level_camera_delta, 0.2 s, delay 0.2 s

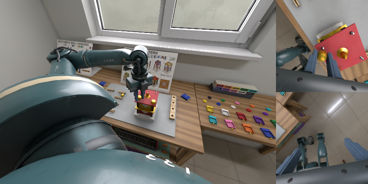R 386 147 -19, 0 100 0, 66 0 -75, 110. L 7 348 348, 1 100 0, 87 -1 49, 23. Base. Head 48 42. Camera 529, 0 67 74, 100 0 0

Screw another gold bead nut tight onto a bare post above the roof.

R500500500 L497504509500500500477 B500500500
